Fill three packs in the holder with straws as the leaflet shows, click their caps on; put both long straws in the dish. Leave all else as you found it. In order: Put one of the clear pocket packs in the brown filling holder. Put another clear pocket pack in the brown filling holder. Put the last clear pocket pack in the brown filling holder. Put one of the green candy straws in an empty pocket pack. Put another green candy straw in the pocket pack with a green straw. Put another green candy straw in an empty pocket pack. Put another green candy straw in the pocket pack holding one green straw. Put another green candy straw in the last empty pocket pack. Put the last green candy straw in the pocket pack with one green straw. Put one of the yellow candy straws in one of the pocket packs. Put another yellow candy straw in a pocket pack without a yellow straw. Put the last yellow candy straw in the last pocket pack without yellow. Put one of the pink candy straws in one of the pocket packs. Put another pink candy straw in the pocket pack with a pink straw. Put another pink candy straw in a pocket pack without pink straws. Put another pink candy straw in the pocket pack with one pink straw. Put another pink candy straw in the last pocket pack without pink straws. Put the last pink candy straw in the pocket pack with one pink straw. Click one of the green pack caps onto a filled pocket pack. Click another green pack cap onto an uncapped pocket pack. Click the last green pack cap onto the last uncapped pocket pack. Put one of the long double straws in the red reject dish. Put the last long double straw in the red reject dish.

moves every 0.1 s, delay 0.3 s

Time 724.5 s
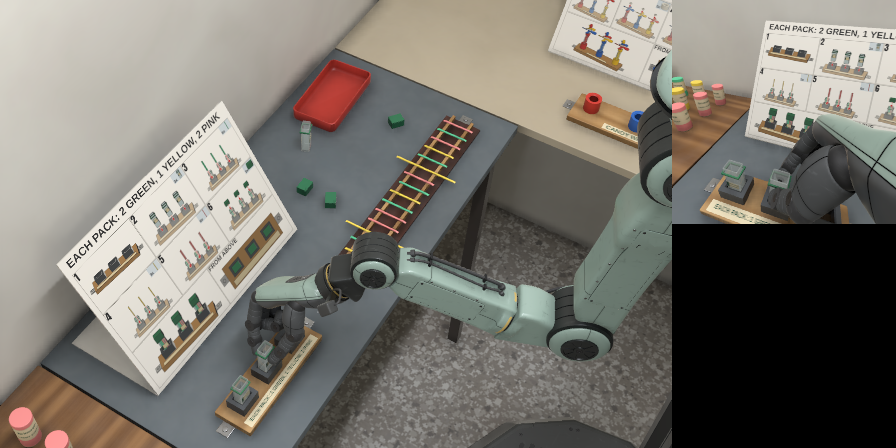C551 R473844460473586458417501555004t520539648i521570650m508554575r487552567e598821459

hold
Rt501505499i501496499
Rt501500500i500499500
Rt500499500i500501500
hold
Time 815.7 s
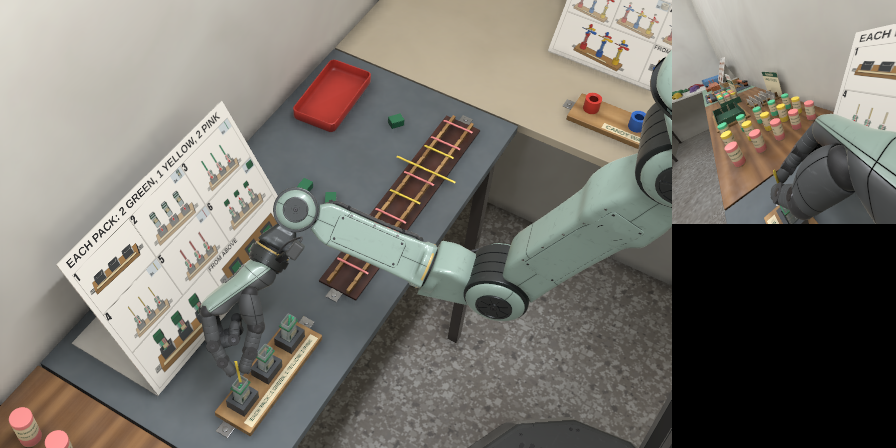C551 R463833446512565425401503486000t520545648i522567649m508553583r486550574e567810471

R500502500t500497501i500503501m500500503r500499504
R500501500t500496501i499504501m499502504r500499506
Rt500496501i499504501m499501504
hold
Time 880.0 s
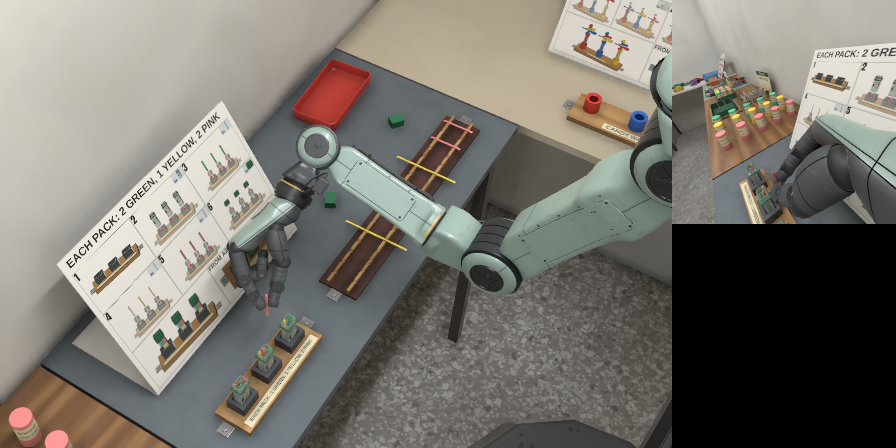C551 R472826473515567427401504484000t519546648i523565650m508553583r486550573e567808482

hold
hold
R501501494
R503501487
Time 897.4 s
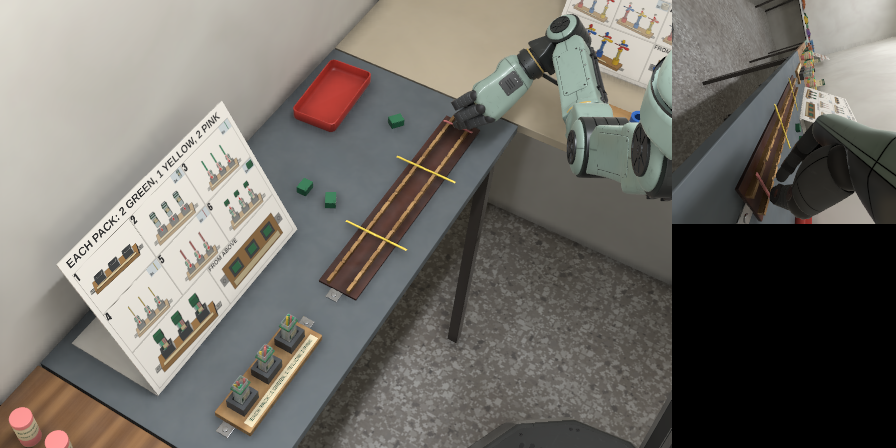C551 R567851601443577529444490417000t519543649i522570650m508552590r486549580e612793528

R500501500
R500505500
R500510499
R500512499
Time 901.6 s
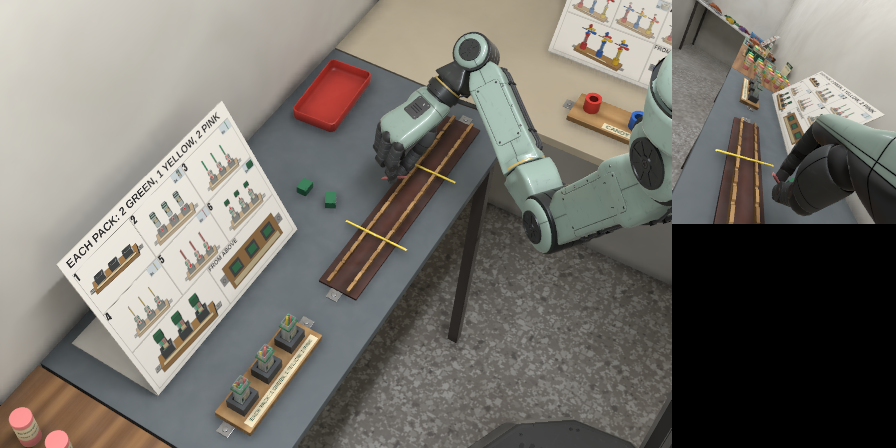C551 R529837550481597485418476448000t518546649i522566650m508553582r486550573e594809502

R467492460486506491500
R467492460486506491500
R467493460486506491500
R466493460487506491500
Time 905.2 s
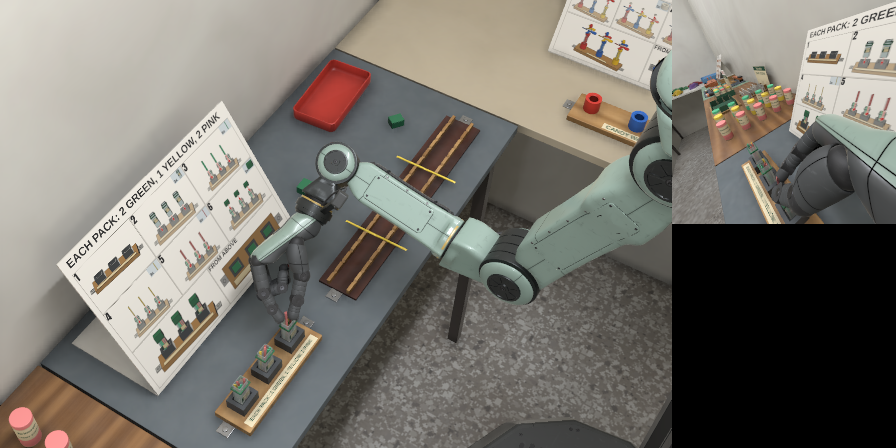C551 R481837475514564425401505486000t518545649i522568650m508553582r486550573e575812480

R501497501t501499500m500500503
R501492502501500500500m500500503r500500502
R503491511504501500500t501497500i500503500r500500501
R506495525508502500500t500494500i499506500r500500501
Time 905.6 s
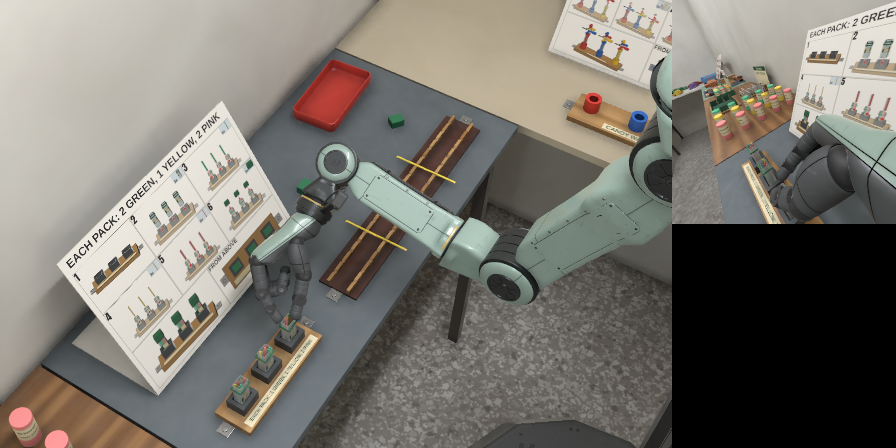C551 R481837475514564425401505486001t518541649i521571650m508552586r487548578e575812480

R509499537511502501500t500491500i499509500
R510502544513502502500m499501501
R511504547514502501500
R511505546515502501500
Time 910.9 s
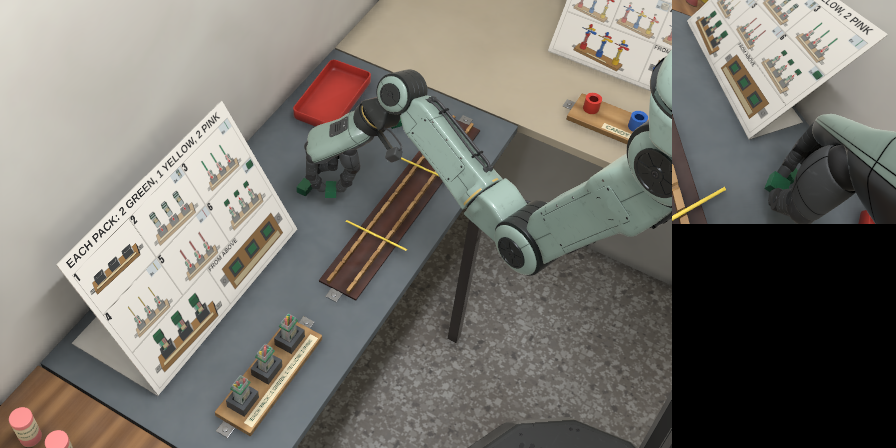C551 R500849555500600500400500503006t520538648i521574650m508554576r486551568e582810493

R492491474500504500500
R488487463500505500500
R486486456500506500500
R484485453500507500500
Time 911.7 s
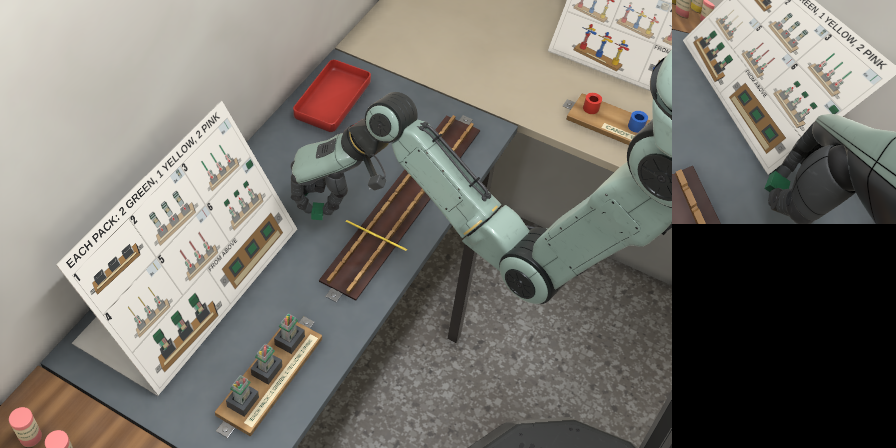C551 R493842534500600501401500515006t520538648i521574650m508554576r486551568e584815481

R484490451500506500500
R484491450500507500500
R483492449499507500500
R483492450499506500500
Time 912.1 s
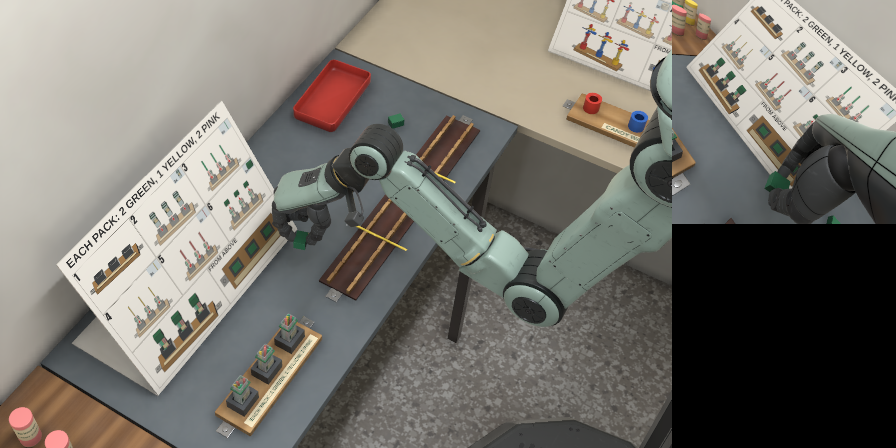C551 R485836509500600501404500526006t520538648i521574650m508554576r486551568e584817470

R483492450500506501500
R484494450500506501500
R484496450499506500500
R484497450499507500500
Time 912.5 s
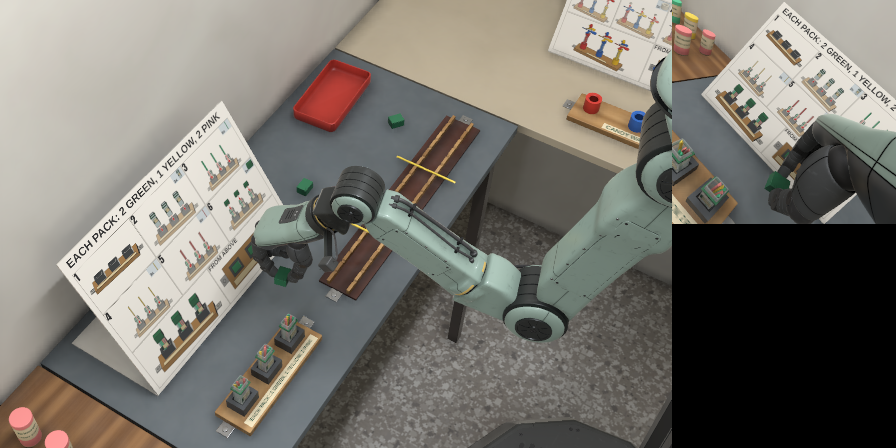C551 R478832487500600500407500537006t520538648i521574650m508554576r486551568e580817463

R483498450500507500500
R484499450500506500500
R485500453500506500500
R487502459500506500500
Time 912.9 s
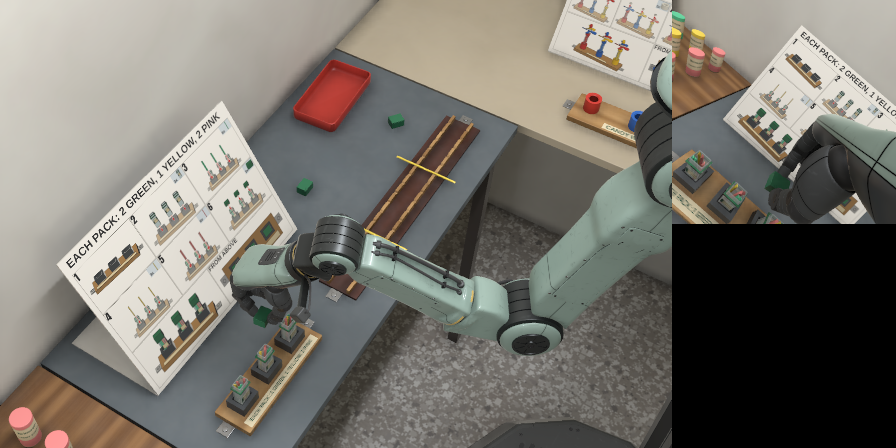C551 R471830468499600500411499545006t520538648i521574650m508554576r486551568e576815457

R492506475
R496510490
R499508499499500500500
R501503500
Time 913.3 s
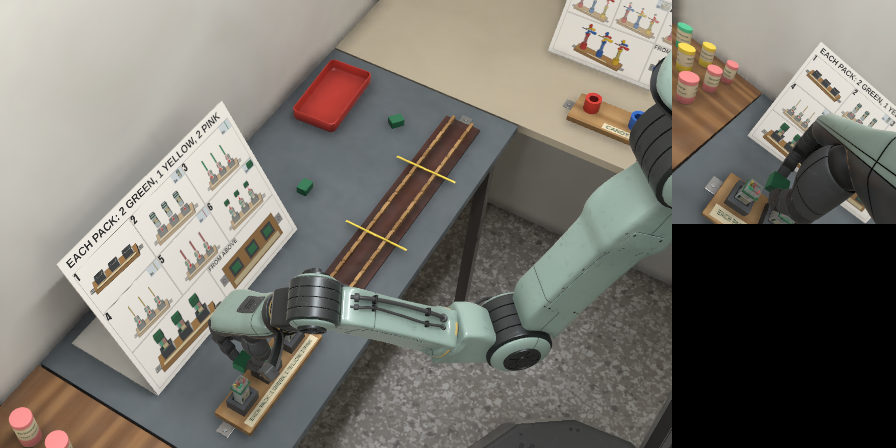C551 R465831447500600501416499554006t520538648i521574650m508554576r486551568e569812448

hold
hold
R500503500
R500507502
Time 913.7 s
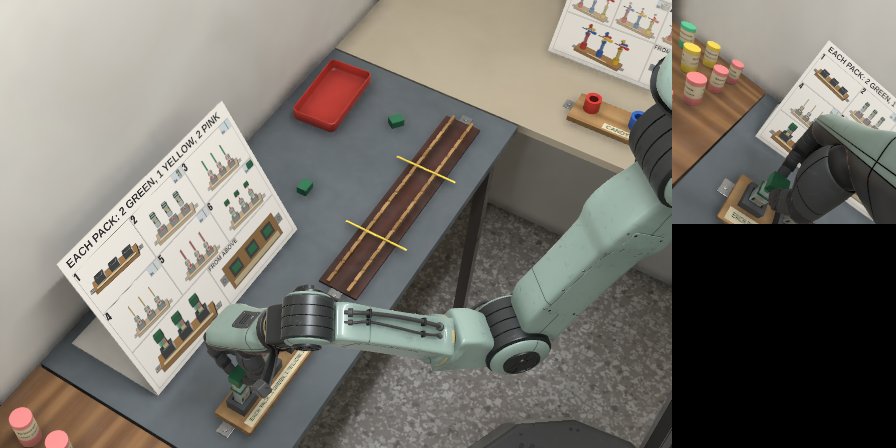C551 R464834444500600500416500555006t520538648i521574650m508554576r486551568e569812448

R500508502
R500508500
R500508500501501500500
R500507500
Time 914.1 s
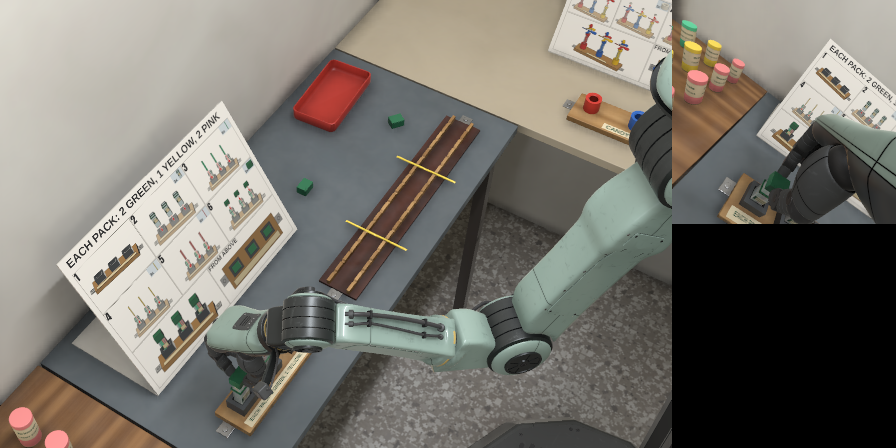C551 R464835444500600500416500554006t520538648i521574650m508554576r486551568e569812448

hold
R500501500
hold
hold
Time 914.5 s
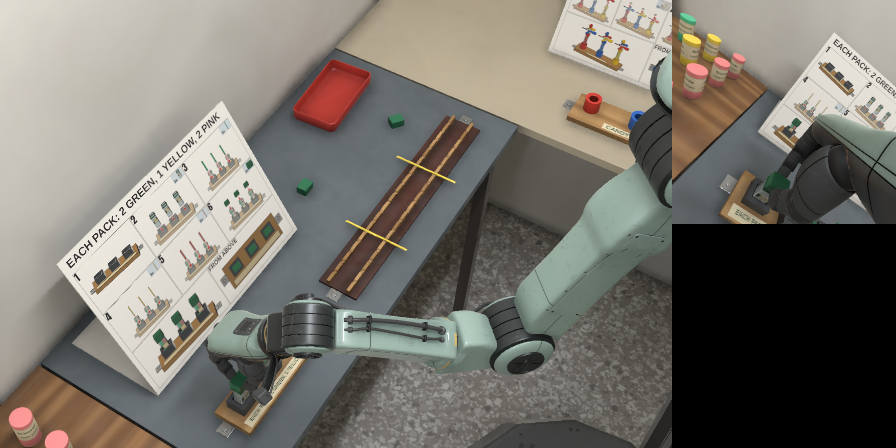C551 R464839445500600501417499555006t520538648i521574650m508554576r486551568e570813448

R500503500t501512497i502489497
R500506500t502521493i503480493m500500501r500500501
R500508500t503526490i504475490
R500511501t503526490
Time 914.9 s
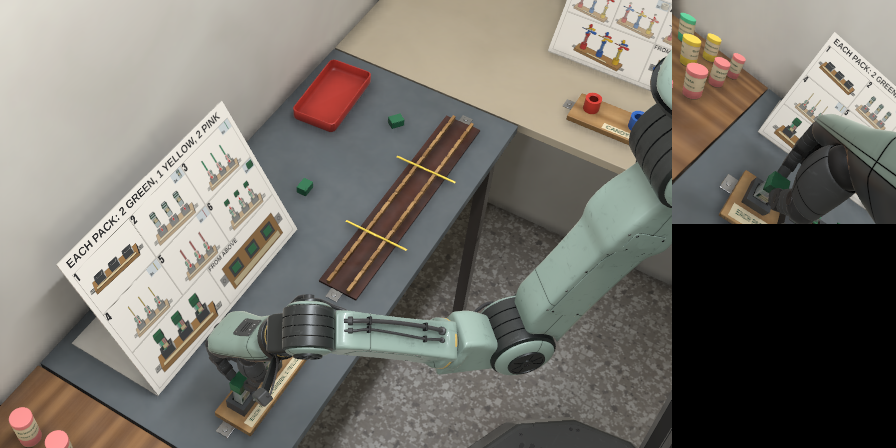C551 R464839444500600501417499555006t520538648i521574650m508554576r486551568e570813448

R500513501i505474490r500500499
R500515500m500500499
R500515501
hold
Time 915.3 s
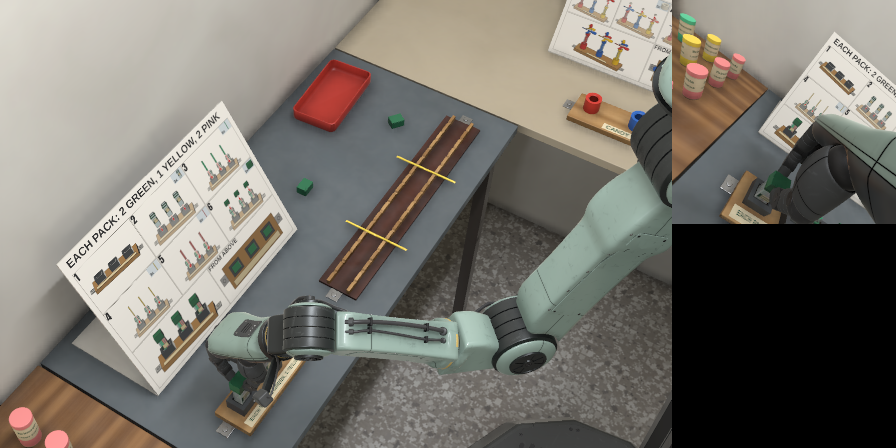C551 R464839444499600501417498555004t519540648i521573649m508554576r486551568e571813448

hold
R499511499
R500507499
R499502499500499499500
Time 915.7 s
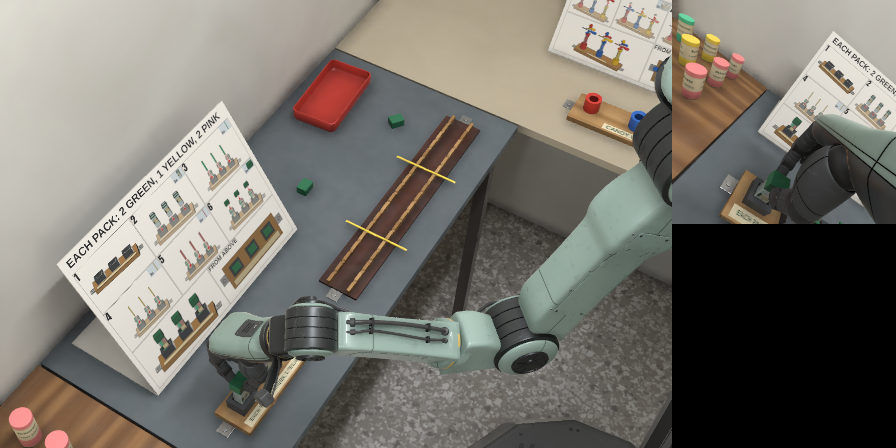C551 R464840445498600501417498556004t520540648i524573650m508554576r486551567e571813448

R499497499
R500493499
R500491500
R500492500
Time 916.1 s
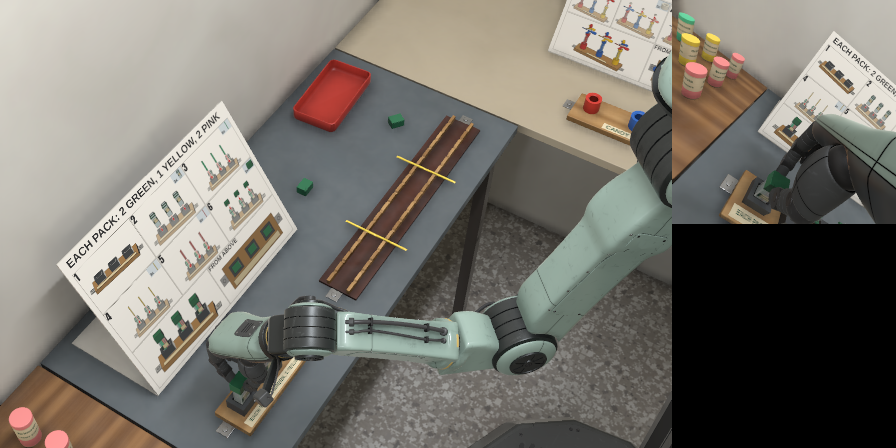C551 R464839445499600501417499555005t520539648i524573650m508554576r486551567e571813448

hold
hold
hold
R500502501
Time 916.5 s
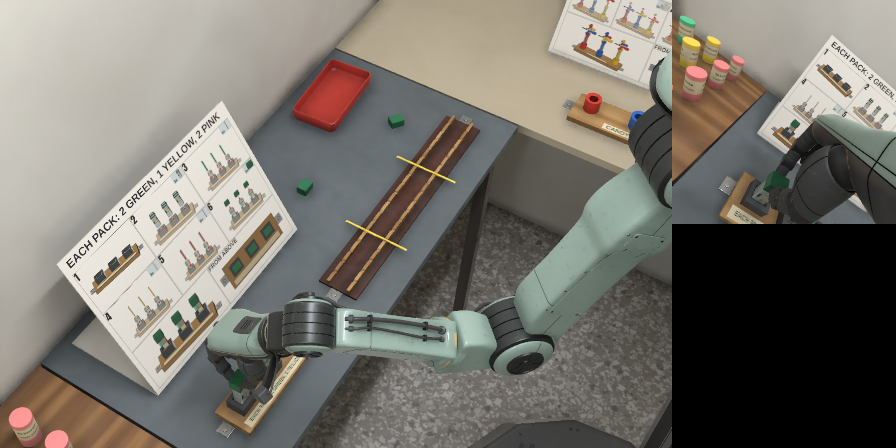C551 R464837444499600501417499555005t520539648i524573650m508554576r486551567e570812448

R500504501
R500506500
R500507500t502520494i501480493
Rt501507498i500493498
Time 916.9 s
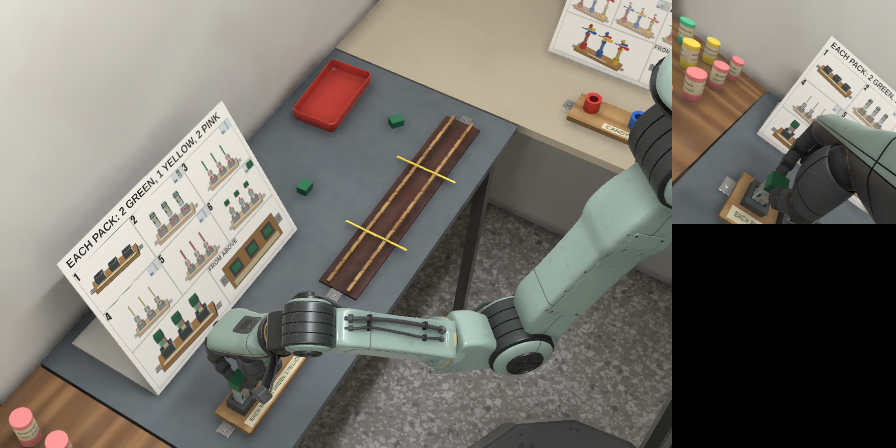C551 R464837445499600501417499555005t520539648i524573650m508554576r486551567e570812448

Rt500499500i501500500
Ri501500500
Ri500501500
Rt500500499
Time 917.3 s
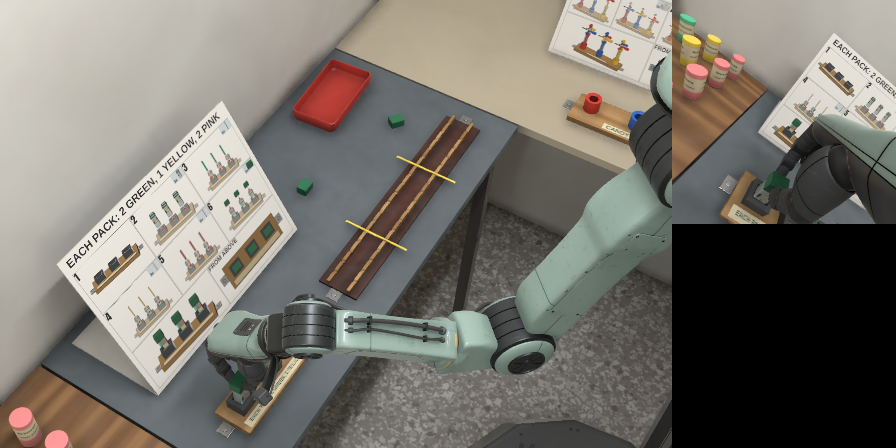C551 R464839445499600501417499555005t520539648i524573650m508554576r486551567e570813448

Rt500498500i500502500
Rt500497500i500503500
Ri500502499
Ri499501499m500499506r500498505
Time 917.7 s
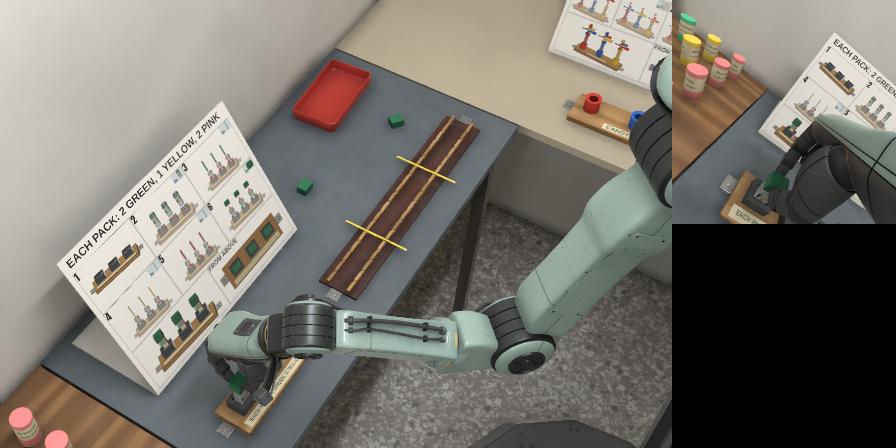C551 R464839445499600501416499555008t520537648i524575650m508554576r486551567e570813448

Ri497501500m500498509r500499506
Rt500499501m500498509r500499508
Rm499500507r500499507
Ri499500500m500500503r500499505
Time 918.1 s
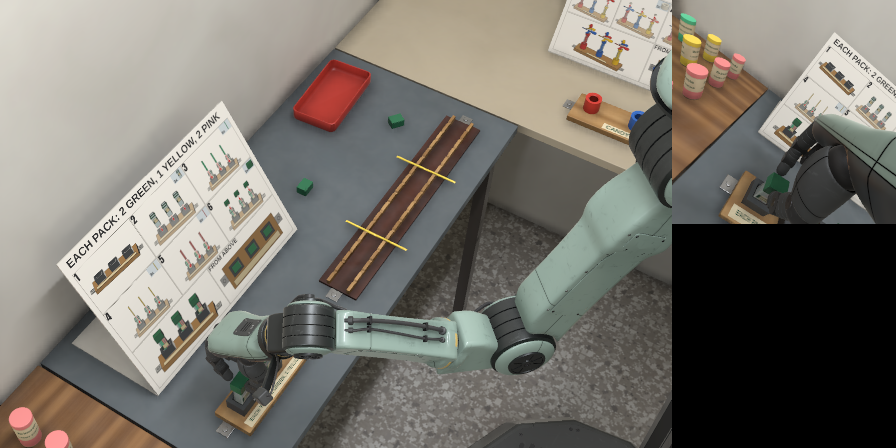C551 R464839445499600501416499555012t520534648i524578650m508553577r487551569e570813448

Rm500500503r500499503
R500499500i499500500m500501502
R500493500
R502486502
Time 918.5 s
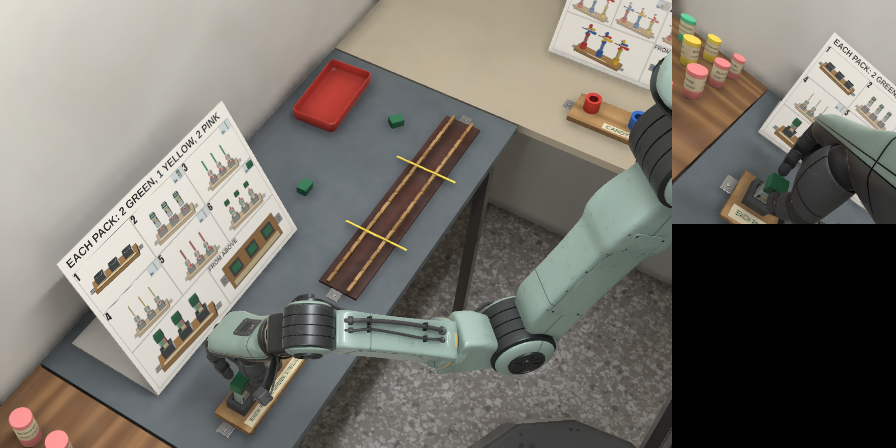C551 R464839445499600501416499555013t520533649i521579650m508552587r487549578e570813448

R510482512
R519482524t500499500i500501500
R523487536t500498500i500502500
R523494545500499499500
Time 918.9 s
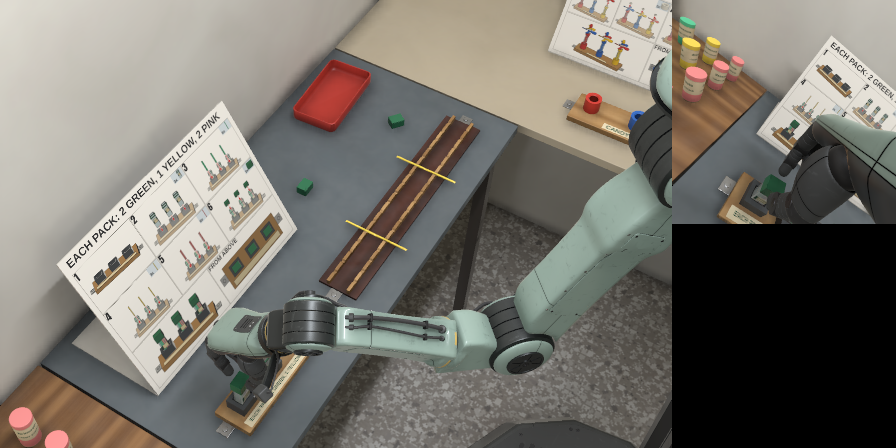C551 R464836445499600501416499555013t520533649i520579650m508553589r487548579e570812448

R518500550
R513505552500499499500
R511507552
R511506553500500500500
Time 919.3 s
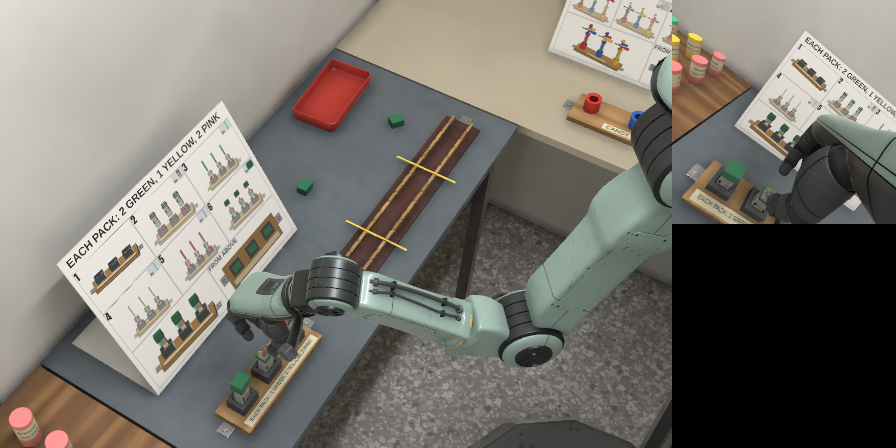C551 R473830460499600501416499554016t520532649i520581650m508553589r487548579e576815453

R511506553
R511506554
R511506553501499500500
R511506553
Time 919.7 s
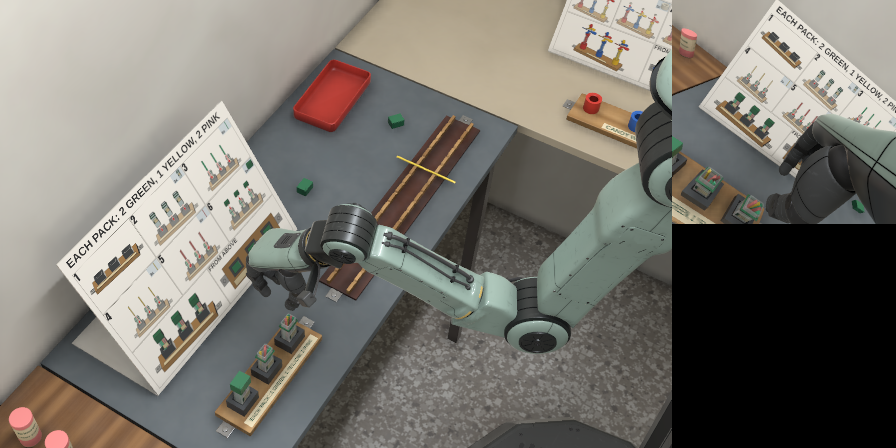C551 R479832483500600500415500553016t520531649i520581650m508553589r487548579e581817461

R511506553
R511506552500500500500
R511506552
R511506553
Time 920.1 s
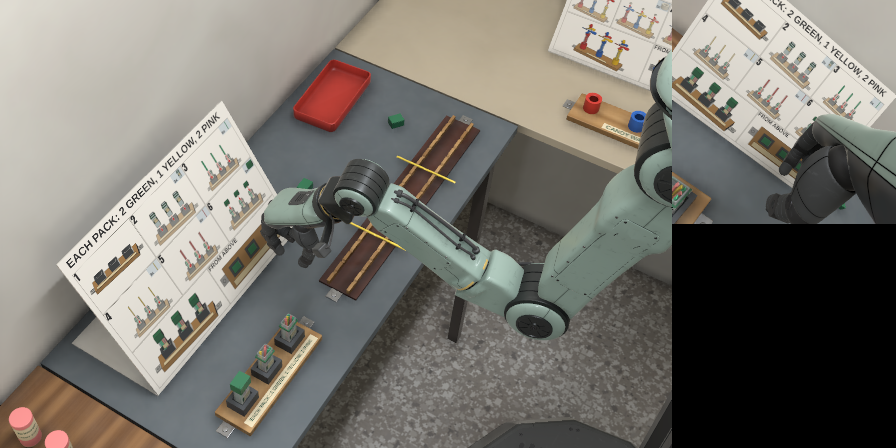C551 R483835507500600500415500552016t520531649i520581650m508553589r487548579e583817467

R510506553501500500500
R510507553501499500500
R506510553
R501513551
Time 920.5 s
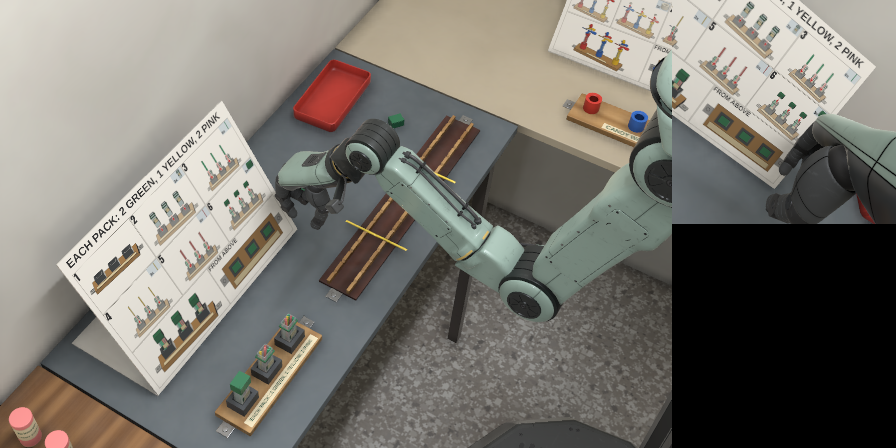C551 R488838530500600500415500552016t520531649i520581650m508553589r487548579e582815475

R497514548
R494515541501500501500
R495514527
R497512513
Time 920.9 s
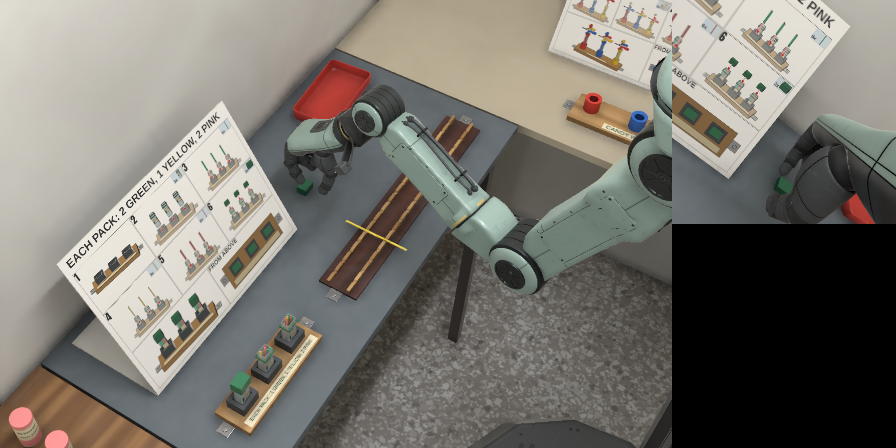C551 R491842553501600500414501551016t520531649i520581650m508553589r487548579e579811487

R499506504501500500500
hold
hold
R500501499
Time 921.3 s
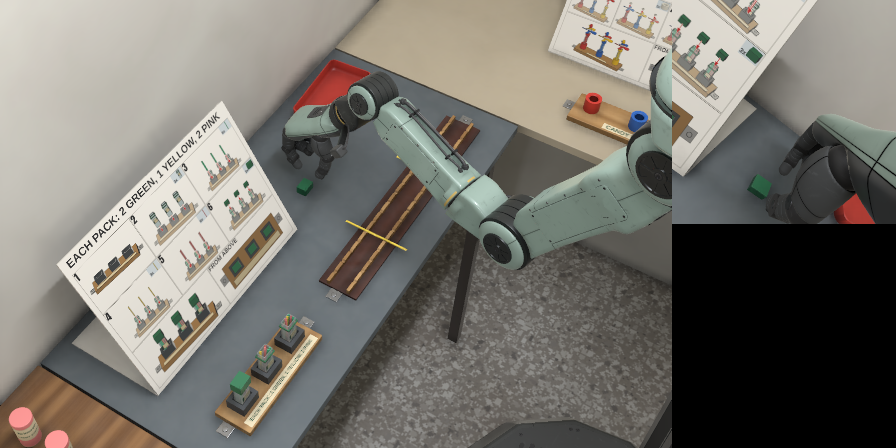C551 R489849567500600500414500551016t520531649i520581650m508553589r487548579e576808494

hold
hold
R498502496
R496506493500499500500
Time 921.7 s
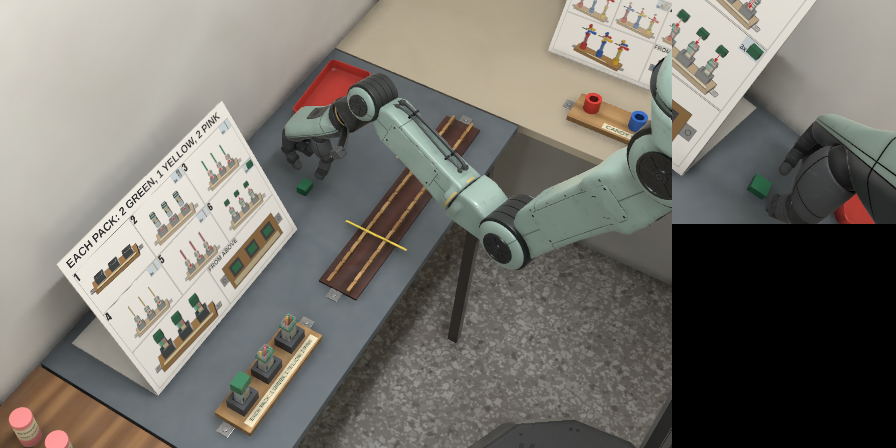C551 R489849567500600500414500551016t520531649i520581650m508553589r487548579e576808494

R496511492
R496515493
R498515496
R500511499
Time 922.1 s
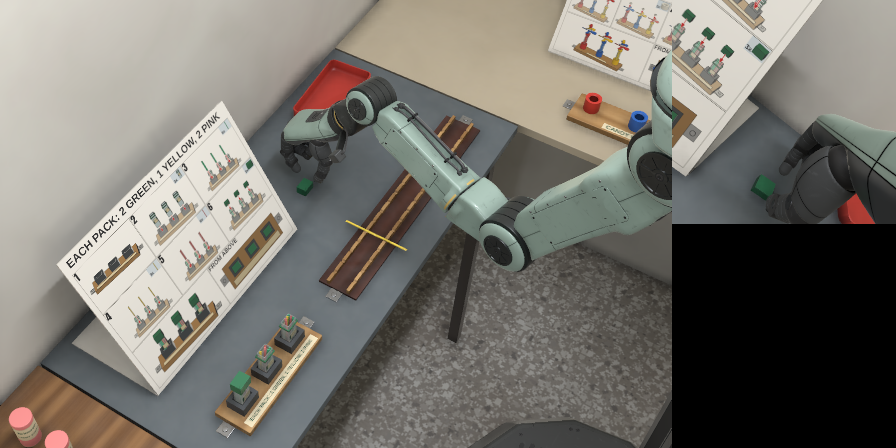C551 R488850565500600500414500550016t520531649i520581650m508553589r487548579e576808493

R500506500
hold
hold
Rt500503500i500498500
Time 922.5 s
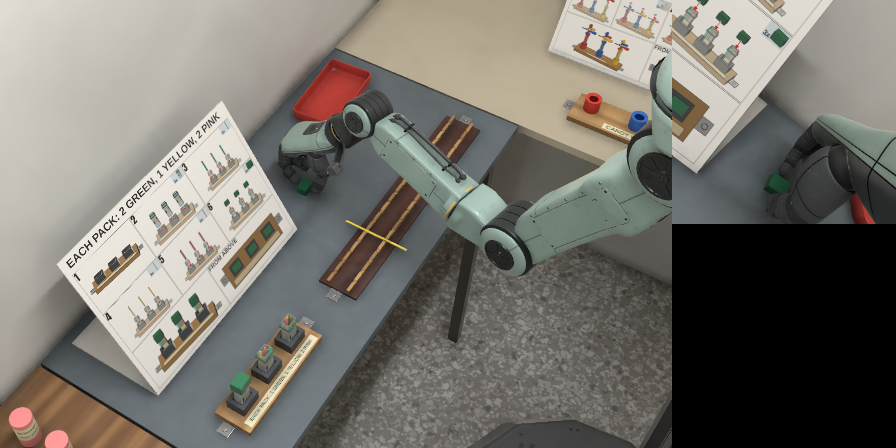C551 R487856563500600500413500550016t520531649i520581650m508553589r487548579e576809492

Rt500506500i500495500
Rt500506500i500495500
Rt500505500i501494500
Rt500505500i501494500
Rt500501500i500498500
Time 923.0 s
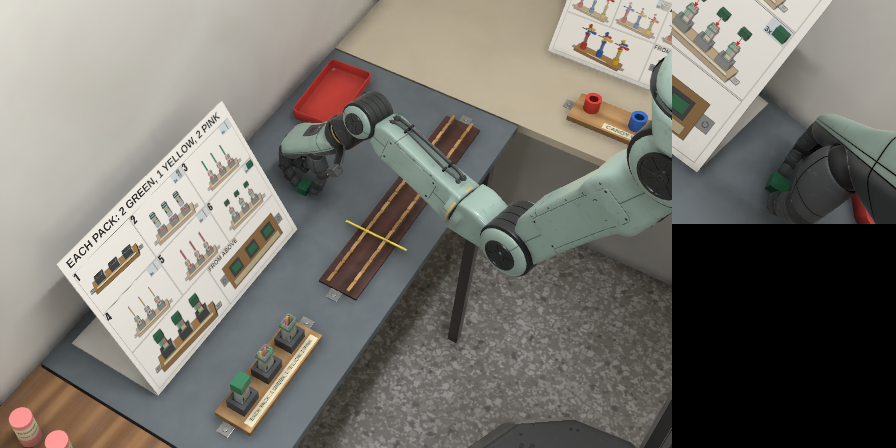C551 R487857563500600500413500550011t520535649i521578650m508553589r487548579e576809492

Rt500505498i500496498m500500499
Rt500509497i501492497m500500496r500500497
Rt501511497i502490497r500500496
Rm500500496
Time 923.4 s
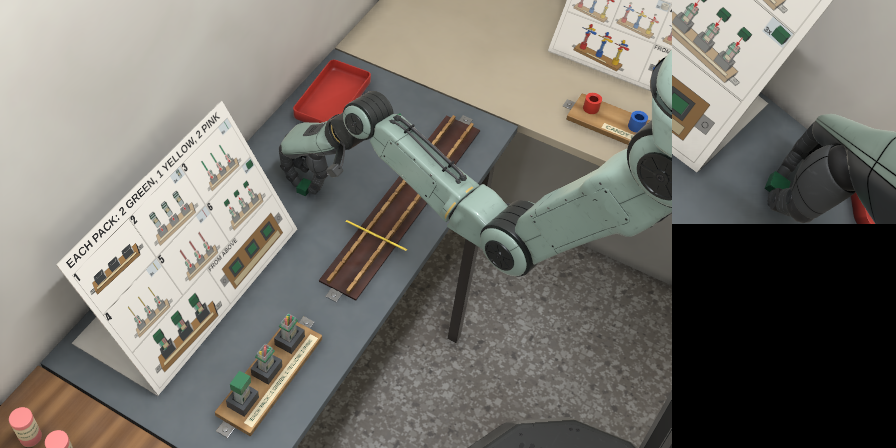C551 R487857563500600500413500550007t520537649i521575651m508553589r487548579e576809492

Rm500500496r500500497
Rm500500496r500500497
Rm500500496r500500497
R500499500m500500496r500501497
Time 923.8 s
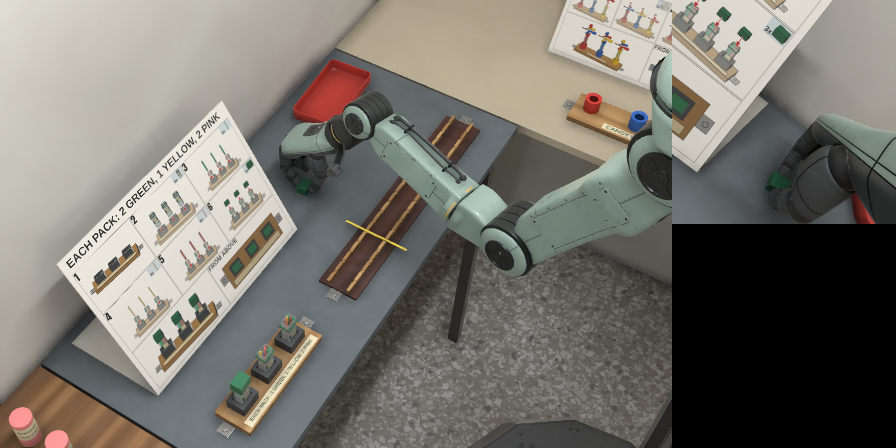C551 R487857563500600500413500550005t520539649i522574650m508553585r487548575e576809492

R500493500
R500486500m500500497r500501497
R500483500
R500484500m500501498r500501498
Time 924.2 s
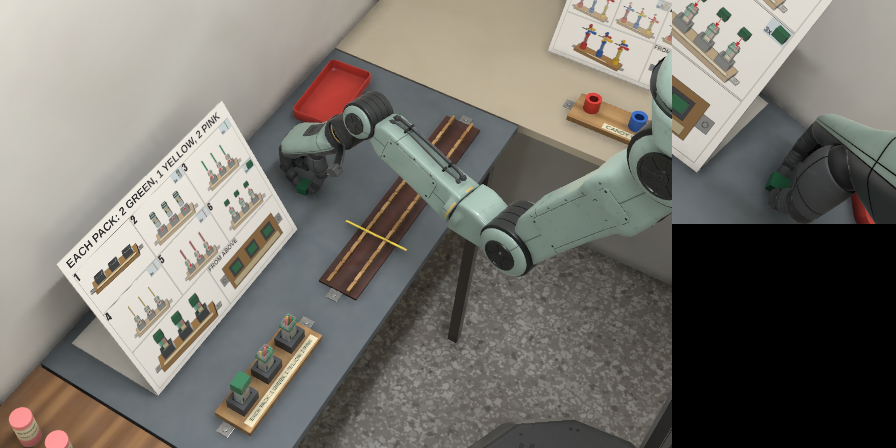C551 R487856563500600500413500550005t520539649i522574650m508553579r487549571e576809492

R500490500
Rt502510497r500502499
hold
hold
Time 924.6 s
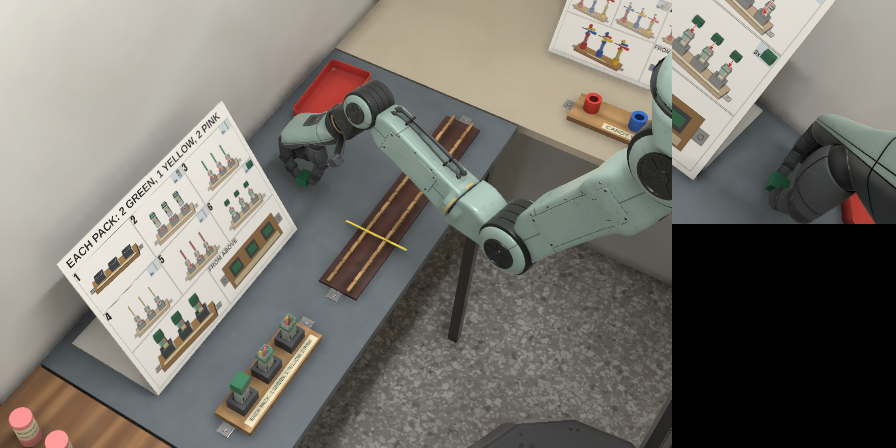C551 R487849563500600500413500550006t520539649i522574650m508554576r487550569e575808492

R502497494
R504493485
R505488472500501500500
R506485461
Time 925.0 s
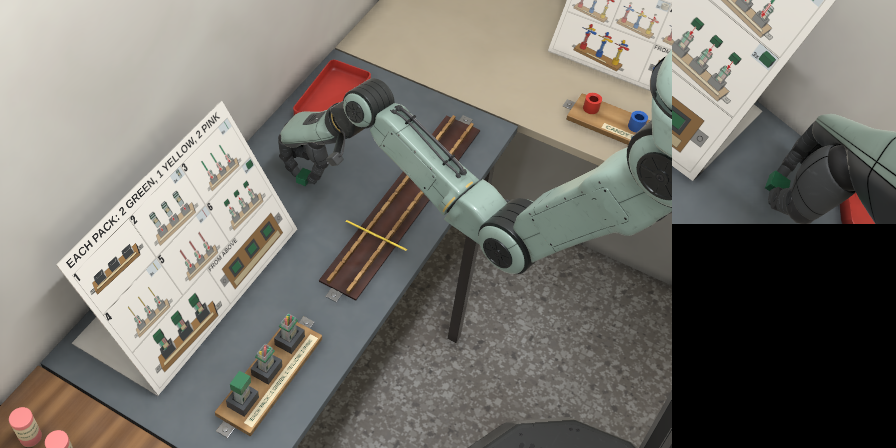C551 R487849563500600500413500550006t520539648i522574650m508554576r487552568e575808492

R505484453500501500500
R503484449
R499486447499501500500
R496489447
